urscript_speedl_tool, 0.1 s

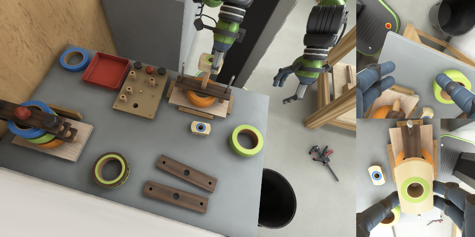R 143 476 418, 0 100 3, 27 -3 96, 38, tips 0 -27 145, 12 28 146, -12 28 146. L 399 568 378, -11 99 -9, 8 -8 -99, 57, tips 0 37 145, 12 -36 147, -12 -37 147. Base. Camera 1521, 5 91 42, 100 -6 0

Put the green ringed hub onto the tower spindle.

speedl(in_tool([-0.003, -0.002, 0.021, 0.00, 0.00, 0.00]), a=5) # right
rq_move(208) # right
set_thumb([0.000, 0.000, 0.000]) # right
set_index([0.000, 0.000, 0.000]) # right
set_middle([0.000, 0.000, 0.000]) # right
speedl(in_tool([0.000, 0.000, 0.000, 0.00, 0.00, 0.00]), a=5) # left
rq_move(139) # left
set_thumb([0.000, 0.000, 0.000]) # left
set_index([0.000, 0.000, 0.000]) # left
set_middle([0.000, 0.000, 0.000]) # left
set_base([0.000, 0.000, 0.00])
